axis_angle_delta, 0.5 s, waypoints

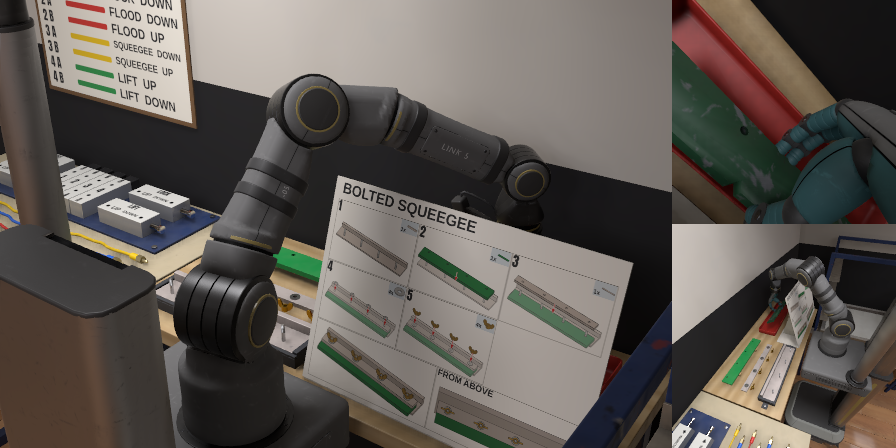R 430 -177 85, -57 0 -82, 82 0 -57, 44, tips 12 11 104, 18 66 105, 4 67 105. Base. Camera -577 -654 784, 71 54 -45, 60 -80 -2

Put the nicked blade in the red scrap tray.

position: 0.4 0.2 -4.3; rotation: -0.09 -0.10 0.99 0.5; gripper: 2.9; thumb: 0.2 2.0 -0.3; index: 0.0 -1.2 -0.2; middle: -0.1 -0.8 -0.2
base: 0.0 0.0 0.0
